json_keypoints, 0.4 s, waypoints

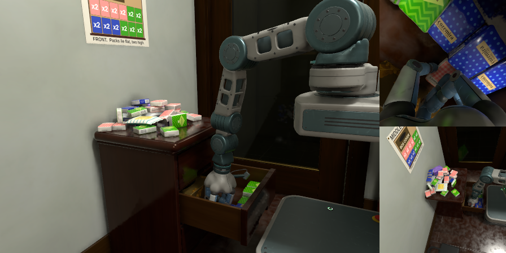R 422 84 281, 12 0 -99, -1 100 0, 37, tips 0 -28 158, -23 0 97, 0 29 158, 15 0 129. Base. Camera 45 853 793, 52 -83 -23, -85 -52 -4
{"arm": {"points": [407.8, 83.6, 399.7, 421.9, 54.9, 280.5, 421.4, 112.2, 280.5], "thumb": [0.0, -27.7, 157.7], "index": [-22.8, 0.0, 96.8], "middle": [0.0, 28.6, 158.4], "ring": [14.9, 0.0, 129.4]}, "base": [0.0, 0.0, 0.000]}

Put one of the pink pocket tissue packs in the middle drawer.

{"arm": {"points": [407.6, 83.6, 399.7, 421.9, 44.8, 280.6, 421.2, 122.1, 280.5], "thumb": [0.0, -40.7, 157.7], "index": [-23.6, 0.0, 98.1], "middle": [0.0, 36.5, 157.3], "ring": [17.4, 0.0, 126.8]}}
